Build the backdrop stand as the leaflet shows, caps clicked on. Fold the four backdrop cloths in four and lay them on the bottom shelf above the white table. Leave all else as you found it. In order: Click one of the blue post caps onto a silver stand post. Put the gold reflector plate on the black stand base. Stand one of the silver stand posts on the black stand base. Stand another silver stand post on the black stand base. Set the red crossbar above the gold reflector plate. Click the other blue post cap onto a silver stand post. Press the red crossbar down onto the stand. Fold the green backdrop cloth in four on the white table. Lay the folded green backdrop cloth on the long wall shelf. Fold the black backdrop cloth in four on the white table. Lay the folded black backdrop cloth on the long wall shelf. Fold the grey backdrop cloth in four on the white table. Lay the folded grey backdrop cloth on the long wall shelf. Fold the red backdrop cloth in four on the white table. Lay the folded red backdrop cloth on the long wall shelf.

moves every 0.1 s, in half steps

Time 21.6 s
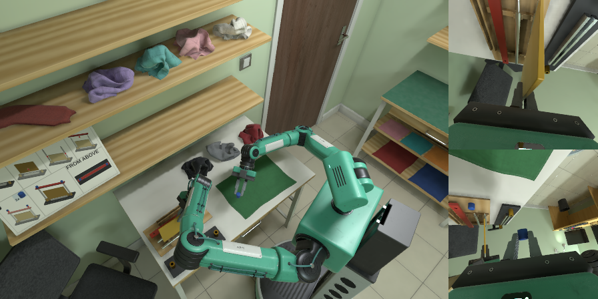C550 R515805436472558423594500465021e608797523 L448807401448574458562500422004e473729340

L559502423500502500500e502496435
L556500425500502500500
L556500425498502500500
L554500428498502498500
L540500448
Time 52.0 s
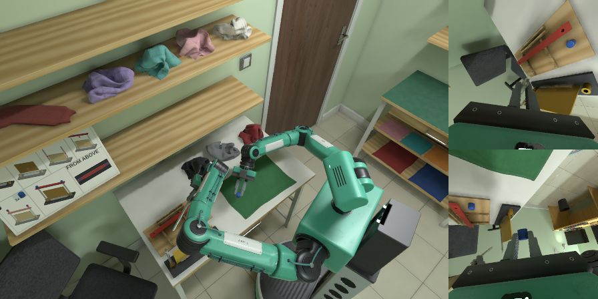C550 R515805436472558423594500465021e608797523 L459795422437572471578560481010e474728351

L518488503527480509500e501498496
L518488501527478509500
L518488501527478509500
L518490501527480509500
L518490501527480509500
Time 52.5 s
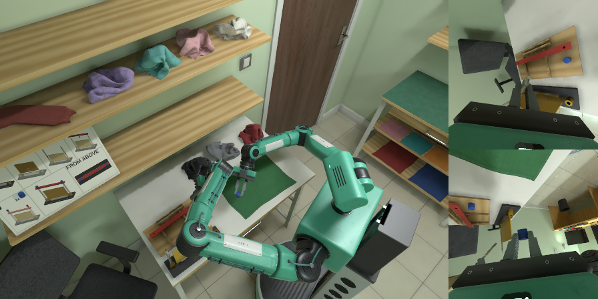C550 R515805436472558423594500465021e608797523 L463793422436573477573567512010e474728349

L518490501529480509500
L516490503529480509500e500500498
L516490501527478509500e506486501
L518488501527478509500e510474502
L518488501527480509500e508480501
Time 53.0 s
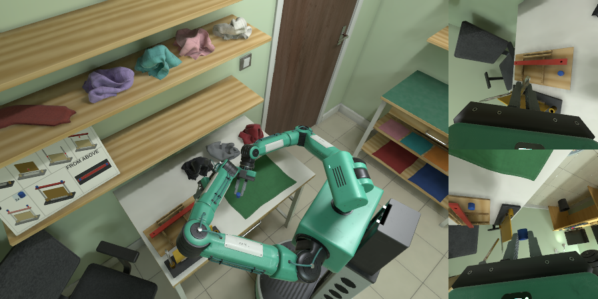C550 R515805436472558423594500465021e608797523 L467790423434573483562566542010e475726348

L518490501527480509500
L516492499527478509500
L516494499529478509500
L519494497529480509500
L519496495527480507500
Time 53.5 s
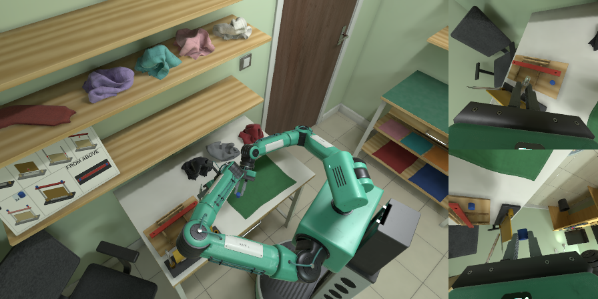C550 R515805436472558423594500465021e608797523 L472789423431571489546556569010e475725347

L521498496528480505500
L521500496528480503500
L521502494530480503500e497506495
L522504492530480501500e503492494
L524504492530480501500e507482495
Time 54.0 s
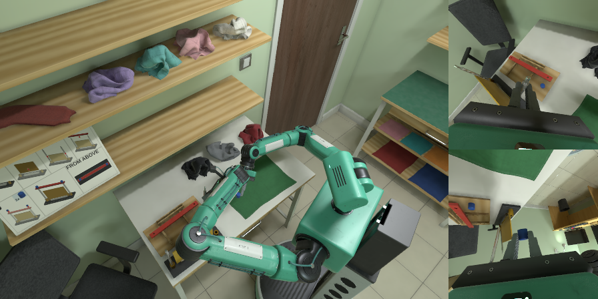C550 R515805436472558423594500465021e608797523 L476789422430572494532538587010e475726346

L524506490528480501500e503492494
L524506490528480501500e497506495
L523508488530480501500e493514493
L525508486530480501500
L528506483530480501500
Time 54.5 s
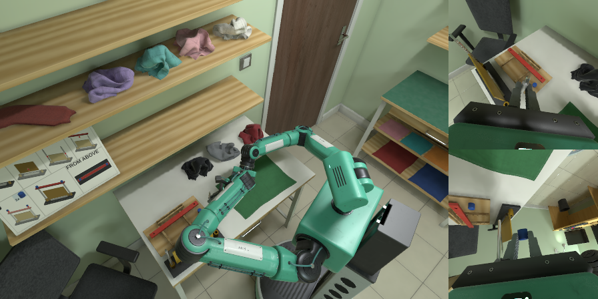C550 R515805436472558423594500465021e608797523 L483792419430571501513511599010e474727344

L531508477526482501500
L539510462518488501500e500498490
L546508449e510474490
L542506449e510472490
L534504457e504488491
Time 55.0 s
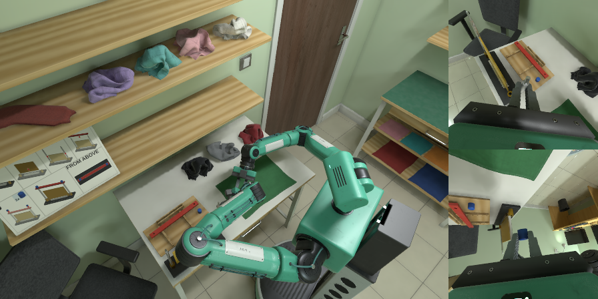C550 R515805436472558423594500465021e608797523 L493794409429570504506500600010e475724341

L519504475
hold
hold
hold
hold
L497498493
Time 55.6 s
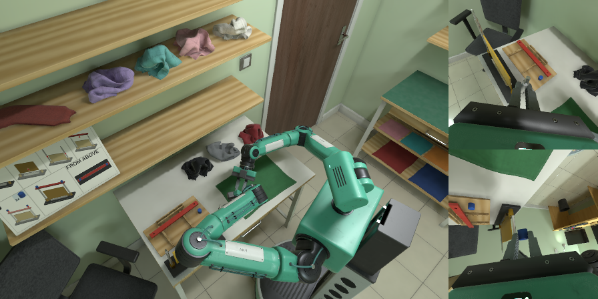C550 R515805436472558423594500465021e608797523 L494795407429571504506500600010e475724340

L490500486500500498500
L484500479
L478502474
L480504476
L485508483502500498500
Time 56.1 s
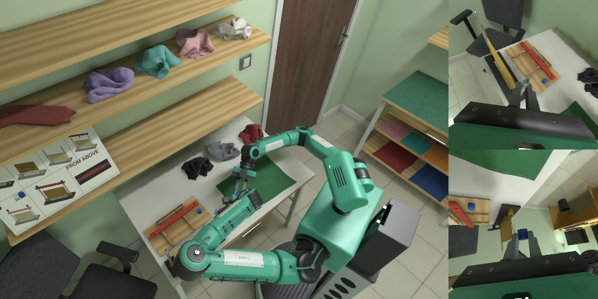C550 R515805436472558424594500465021e608797523 L489796401430571504505500600010e474727331

L494510491
L499508496
L502504498
hold
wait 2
L502498500
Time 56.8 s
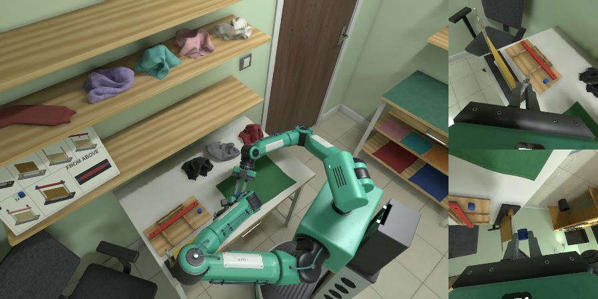C550 R515805436472558424594500465021e608797523 L488798401431572504505499600010e474729328

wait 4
L500500498
L500504498
L500508500
L500508500
L500508498e503500509
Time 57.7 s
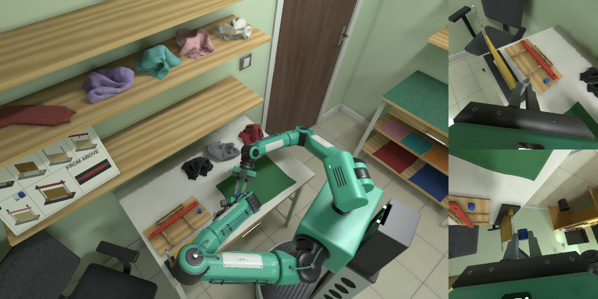C550 R515805436472558424594500465021e608797523 L488799401431572505505499600010e473730329

L502506498
L502504498500500502500
hold
hold
hold
L502502500
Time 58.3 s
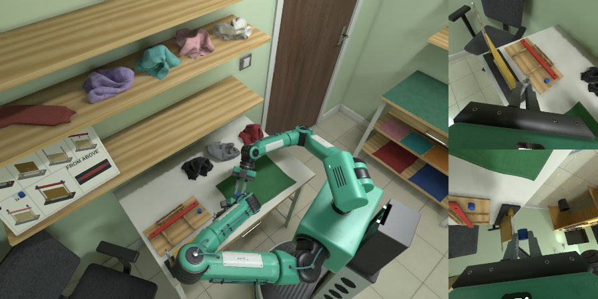C550 R515805436472558423594500465021e608797523 L488801401431572505505499600010e473729329

L502506500498500502500
L502510498
L500512498
L500514498
L500514498
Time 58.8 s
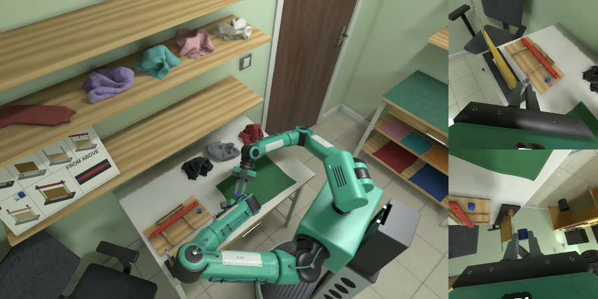C550 R515805436472558424594500465021e608797523 L488804401431572504505499600010e473731331

L500516498
L500514498
L500512498
L500510498
L500512498
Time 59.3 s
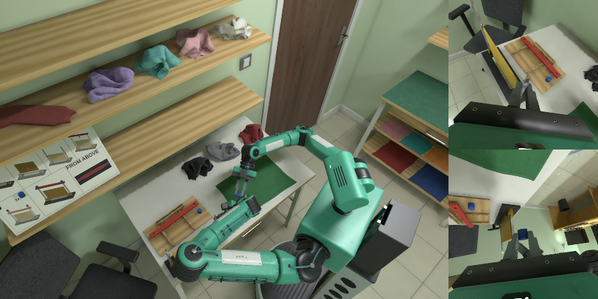C550 R515805436472558424594500465021e608797523 L488806401430571504505499600010e472733332

hold
hold
L498506498
L498502498500500498518
L498500498
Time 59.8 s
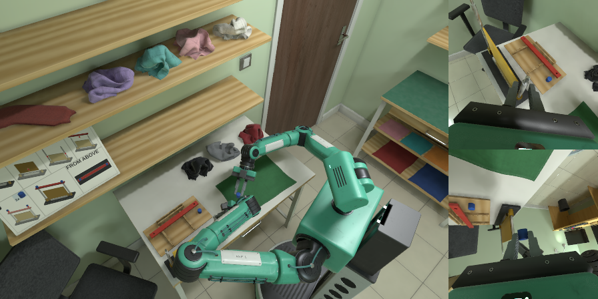C550 R515806436472558423594500465021e608797523 L488806401430571504505499600028e472733332

hold
hold
hold
hold
hold
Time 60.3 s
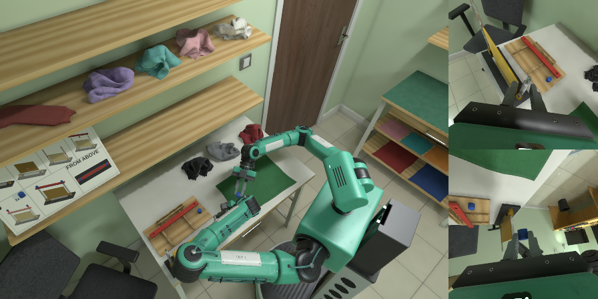C550 R515805436472558424594500465021e608797523 L488806401430572504505499600028e472733331

L504482499
L506462499e508476491
L506438499e515462484
L506424501e516458479
L506418501e518462477
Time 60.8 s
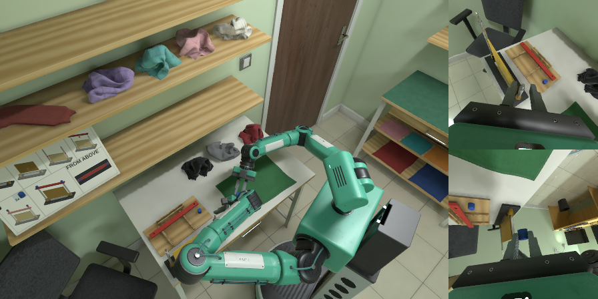C550 R515805436472558423594500465021e608797523 L488795401430571504506499600028e474726328

L504424503498500500500e516466479
L497450508488508498500e512476492
L488478512478516498500
L481496515472520499500
L481500515472520499500
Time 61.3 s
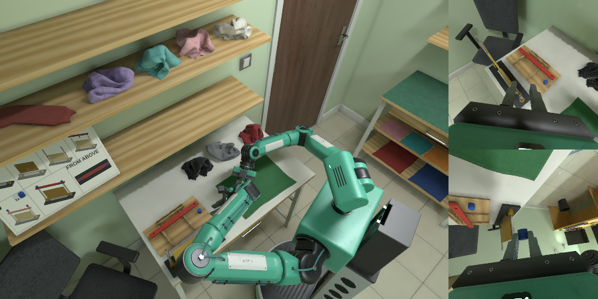C550 R515805436472558424594500465021e608797523 L486785404432573501517515597028e477720326

L481500515472522499500
L481500515470522499500
L481502515470522499500
L481502517472522499500
L481500517472522499500
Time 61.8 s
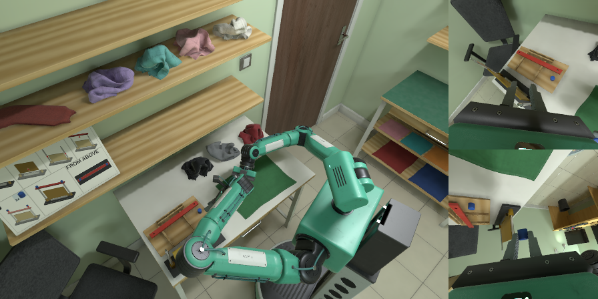C550 R515805436472558424594500465021e608797523 L480785408432574495536539585028e477719331

L481500515472520499500e504490523
L481500515472520499500e506488523
L481498517472522499500
L481500515470522499500
L481500515470522499500
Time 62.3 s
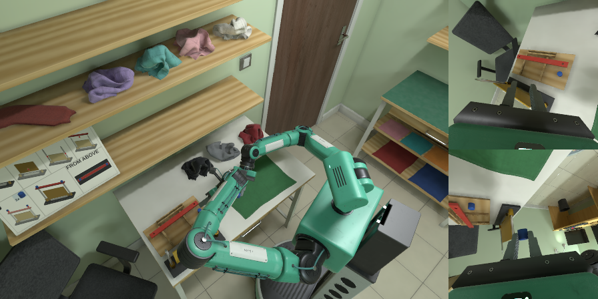C550 R515805436472558424594500465021e608797523 L475786412432572488552559563028e478717337

L479502514472522499500
L479504513472522499500
L478506510472520497500
L478506510473520493500
L476510510473520491500
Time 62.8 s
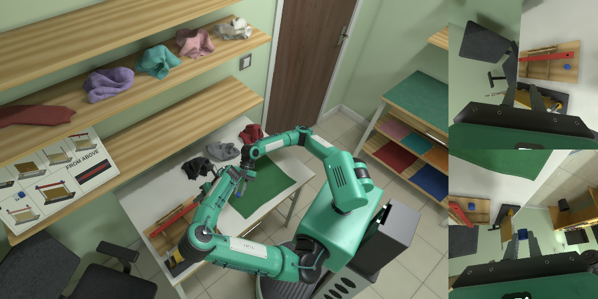C550 R515805436472558424594500465021e608797523 L468788416432572483564569535028e479717341

L476512508472522489500
L477514506472522489500e499502516
L477516504474520489500
L475518504474520489500
L475518504474520489500
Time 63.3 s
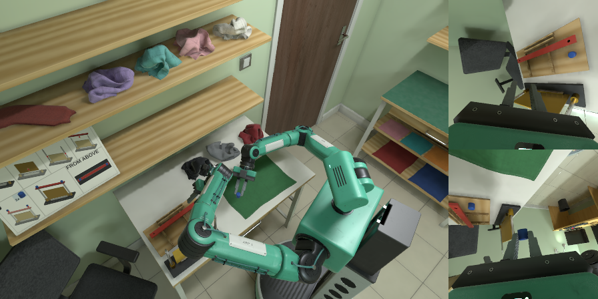C550 R515805436472558424594500465021e608797523 L461793417436574477575566504028e478718345

L475516506474520489500
L475516506472520489503
L475516504472520489500
L473516503474520489500
L473516503474522487500
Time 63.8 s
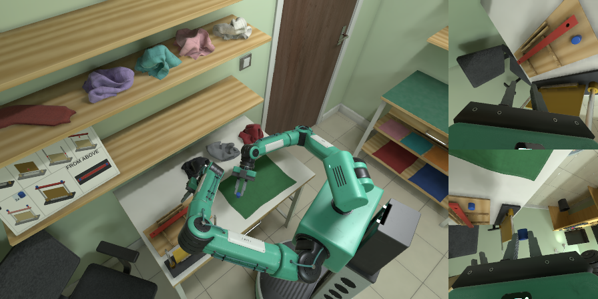C550 R515805436472558424594500465021e608797523 L454798419440574470580555474031e477721349

L475516504474522487500e502508525
L475516504474520489500
L475514506474520489500
L475518504472520489500
L473520503472520489500
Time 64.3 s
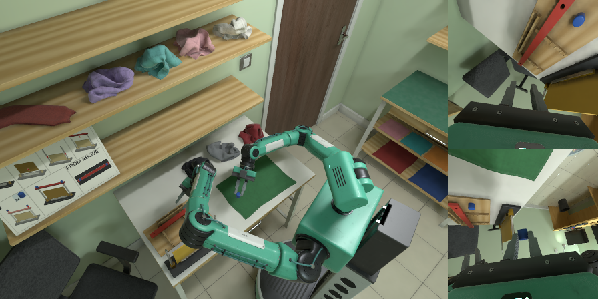C550 R515805436472558424594500465021e608797523 L447803420442572463577535448031e477723355

L473526503474520489500
L475536504476520487500
L475556502478518488500e484556521
L474576499480516486500e482570523
L474588499480514486500e485572528
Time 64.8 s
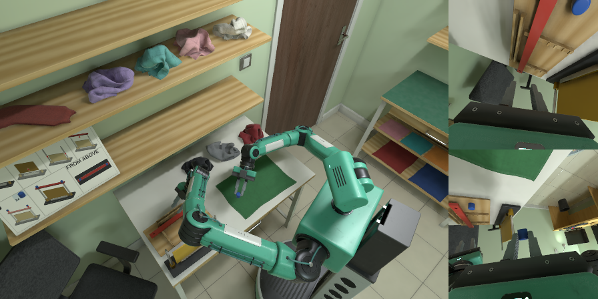C550 R515805436472558424594500465021e608797523 L440818420444571457571513430031e475733361

L475588502480514486500e486582524
L482574501484512489500e489574518
L486552497489510492500e495548515
L494524499
hold
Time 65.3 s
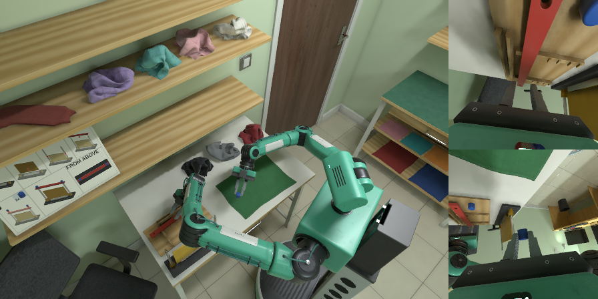C550 R515805436472558423594500465021e608797523 L436832420446571454565500424031e473747365

hold
hold
L500508500
L498520500
L498534500
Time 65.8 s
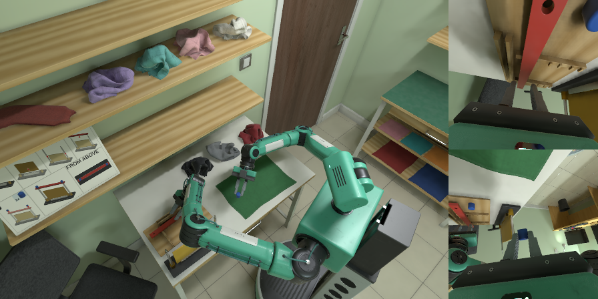C550 R515805436472558424594500465021e608797523 L435835421446571454565500424031e472748365

L498540500e498538510
L500536500e497542506
L500528498e496540499
L500518498
L500510498
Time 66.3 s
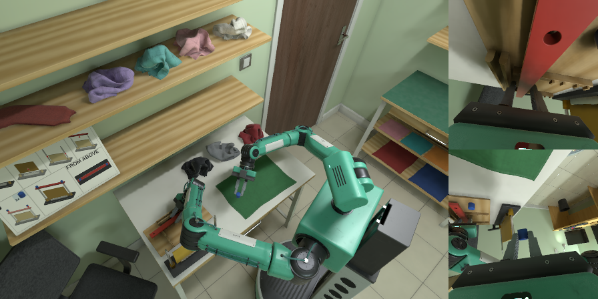C550 R515805436472558424594500465021e608797523 L435843421446571454565500424031e472756365

L502504500
hold
hold
L502498498500500500469
hold
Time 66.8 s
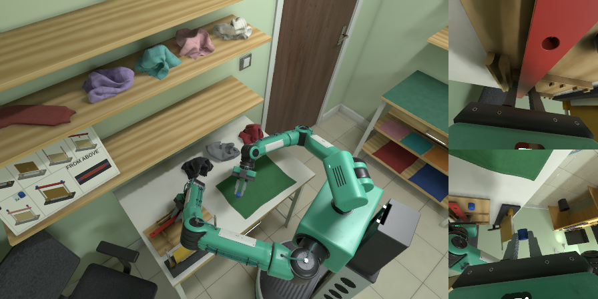C550 R515805436472558423594500465021e608797523 L435844421446571454565500424023e472757366

hold
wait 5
L500486498
R502496498 L502472498
R502494498 L502454498
R502492498 L504444499
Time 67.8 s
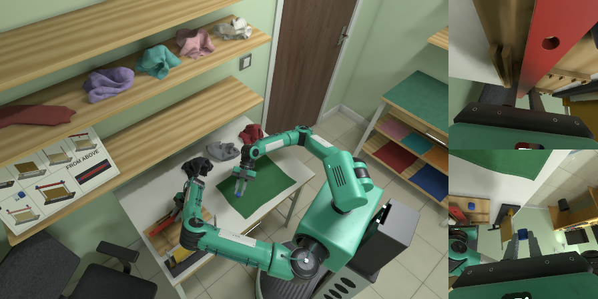C550 R515805436472558423594500465021e608797523 L435839420446571454565501424023e471754364

R500490498 L505436497
R499486496 L505432495
R497482495 L508422487e502456480
R495478495 L514416480e503450474
R495476493 L519408475498502500500e504446466
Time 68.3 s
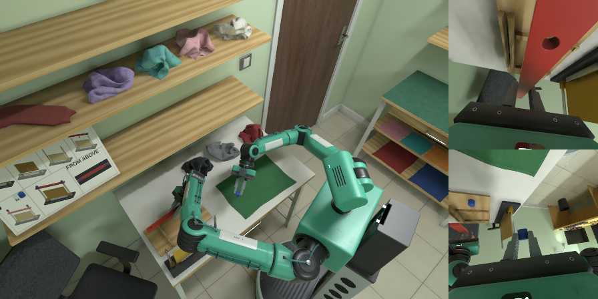C550 R514801435472558423594500465021e606795523 L436821418446571455565501424023e472743358

R493474493 L519406473e505448462
R491472492 L521406473500502500500e506450465
R491472492 L519408473500502500500
R491472492 L522410469
R492472490 L527418464
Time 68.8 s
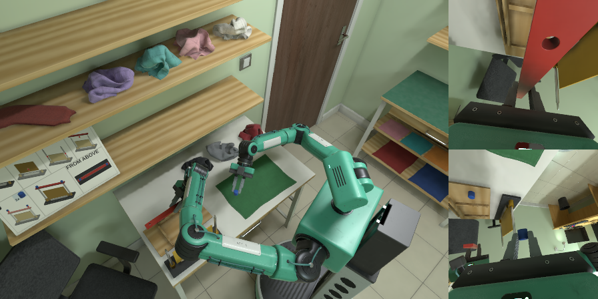C550 R512795434472558424594500465021e602792523 L441797411445571456563500422023e473730347

R490470490 L537436452500502500500
R488472490 L548456440500504500500
R486472489 L554468428498504500500e510476435
R488474488 L554474428e518460436
R494480491 L549484434e518466446
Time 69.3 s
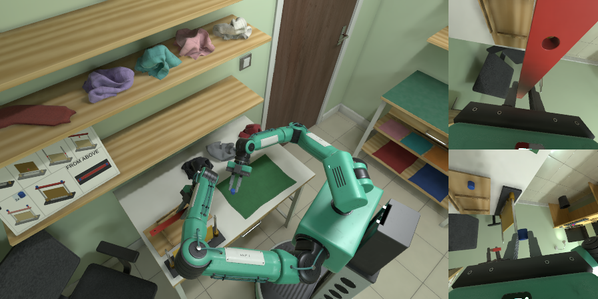C550 R508788431472558423594500465021e596788521 L451786398443571457560501420023e476722330

R495486495 L543494445500500500500e510484455
L532502459
R498496500 L521500473
L513500486
hold
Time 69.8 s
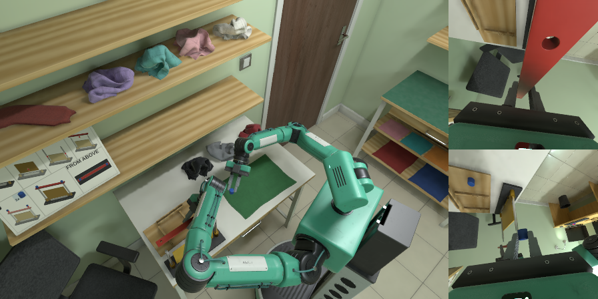C550 R507786430472558423594500465021e595787520 L459785386443571458560501420023e478720321

hold
hold
hold
L507500495
L510502488
L516506479
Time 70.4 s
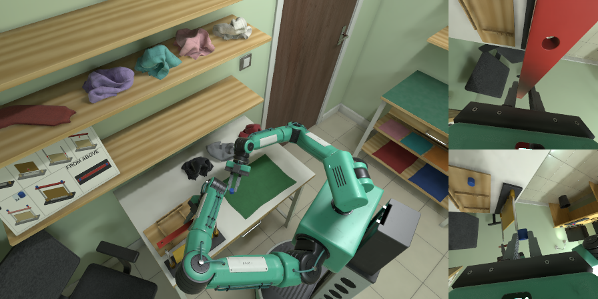C550 R507786430472558423594500465021e595787520 L460785385443571458560501420023e478721320

L520510477
L517512483
L510512490
L505510495
L504508499
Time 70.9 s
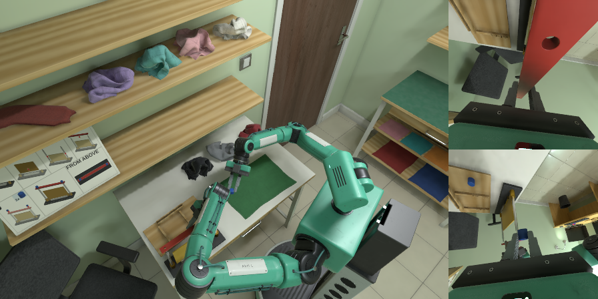C550 R507786430472558424594500465021e595787520 L463789381443571458560501420023e478723317

hold
hold
L502496500500498500500
hold
L502498500500500500500
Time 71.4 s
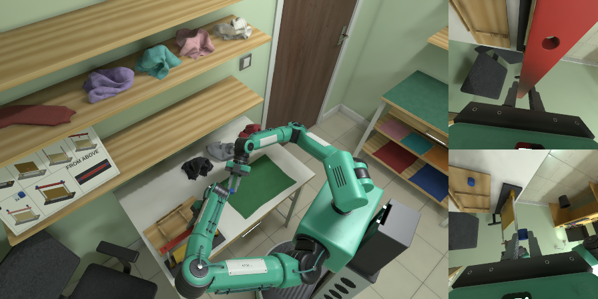C550 R507786430472558424594500465021e595787520 L463790381444571457561500421023e477723318

hold
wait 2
L504498501
L504500501
L504502501
L504502499
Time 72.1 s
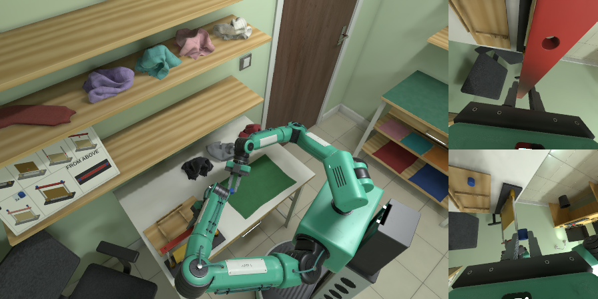C550 R507786430472558423594500465021e595787520 L463790381444571457561500421023e477723318

L504504499
L504504501
L502504500
L502504500
L502504498
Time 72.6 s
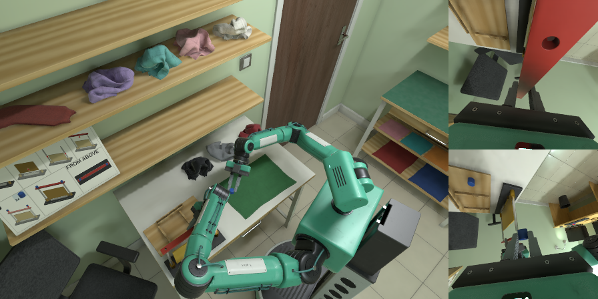C550 R507786430472558423594500465021e595787520 L463792381444571457561500421023e477724318

hold
hold
L504498501
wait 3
L502500500
L502502500
L502508500
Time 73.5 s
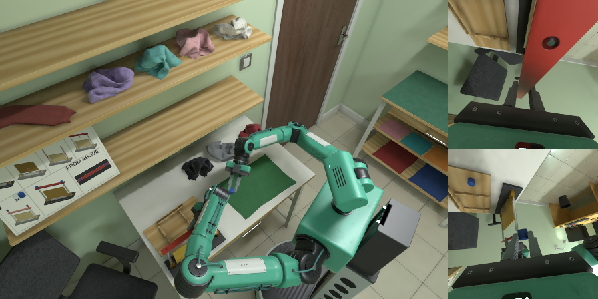C550 R507786430472558424594500465021e595787520 L463793381444571457561500421023e476725319

L502510500e499500508
L504512499
L504512499
L504510501
L502506500
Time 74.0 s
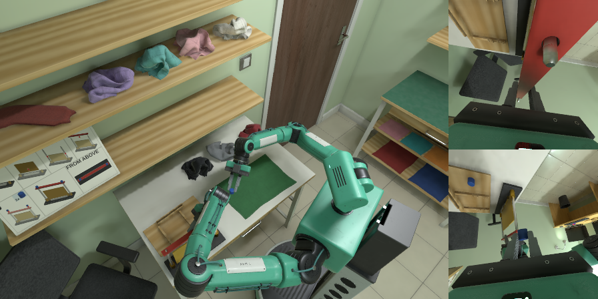C550 R507786430472558424594500465021e595787520 L463797381443571457561501421023e476726320

hold
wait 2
L502500498
L502498498500500498519
hold
L502498500500500500500
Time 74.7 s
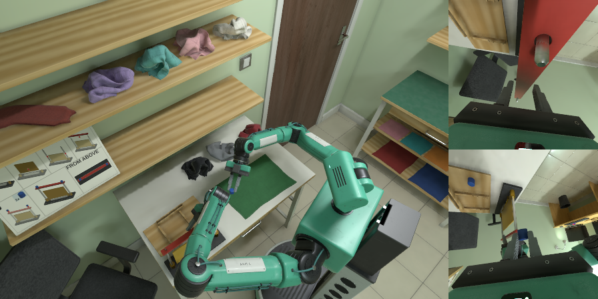C550 R507786430472558423594500465021e595787520 L463797381444571457561500421042e476726320

hold
hold
hold
L502482500
L504466501
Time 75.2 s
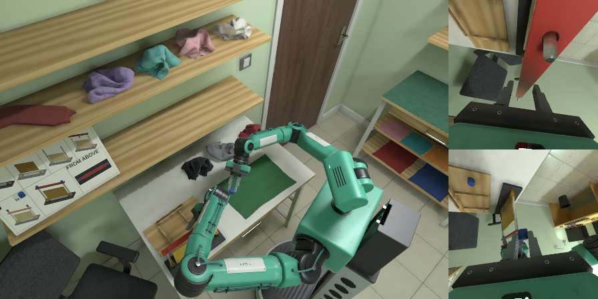C550 R507786430472558423594500465021e595787520 L463795382444571457561500420042e476725320

L506448503
L506442509500500498500
L502456535508500489500
L497480562516500481500e500492524
L496498580521500473500e495500538
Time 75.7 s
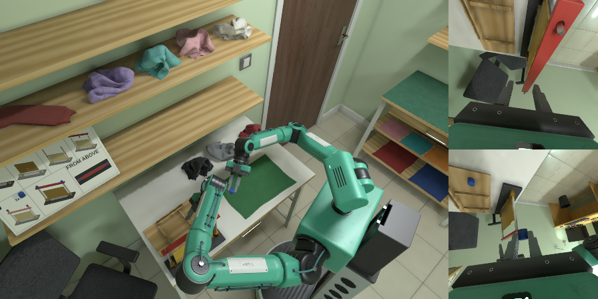C550 R507786430472558424594500465021e595787520 L463786390451579463561500421042e478721320

L494504586521502471500
L496508589523502472500
L498516587523502472497
L506534580523502472500
L511552575521502473500e483536538
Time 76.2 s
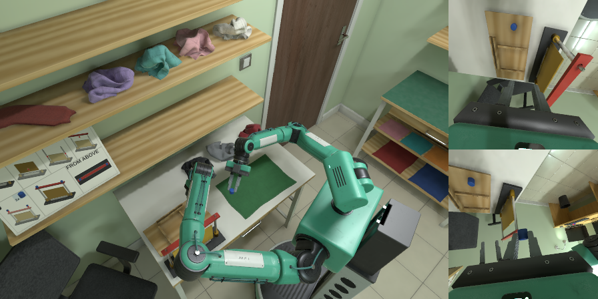C550 R507786430472558424594500465021e595787520 L462791412474595481560500420039e474726330

L516568570521500473500e483542538
L520576567521500471497e482552533
L521580563523500472500e483558527
L518582558521500473500
L514586543515500482500
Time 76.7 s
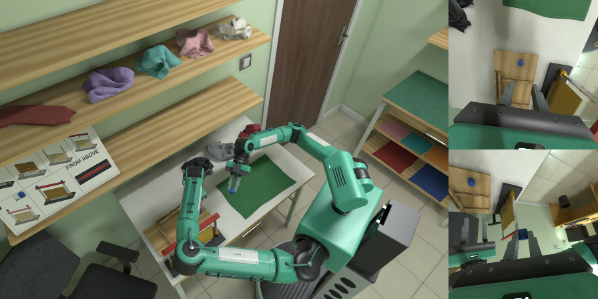C550 R507786430472558424594500465021e595787520 L466812429498600498560500420036e470739338

L509592528
L507594516e493548529
L504592509e495542528
L503578505e496536520
L504556503
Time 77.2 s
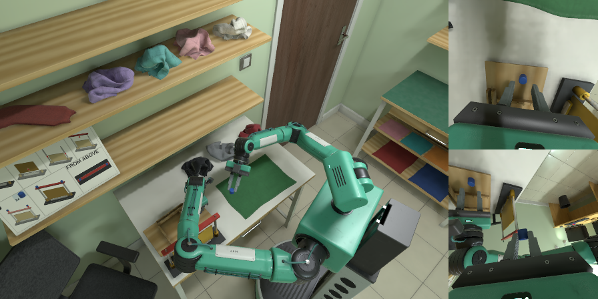C550 R507786430472558423594500465021e595787520 L467834433500600500560500420036e468750344

L502528500
L502508500
hold
hold
L502502498
L500510498500502500497
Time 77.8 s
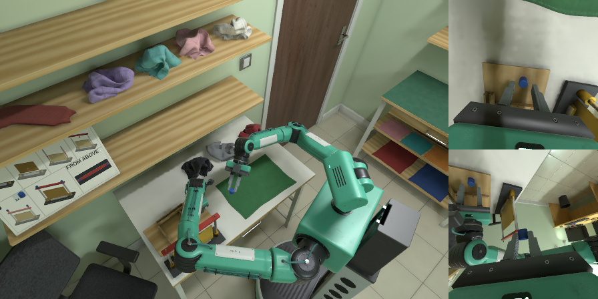C550 R507786430472558423594500465021e595787520 L467837433500600500560500420036e468753345

L500520498
L500524498500500500500
L500528498
L500526498
L502522500
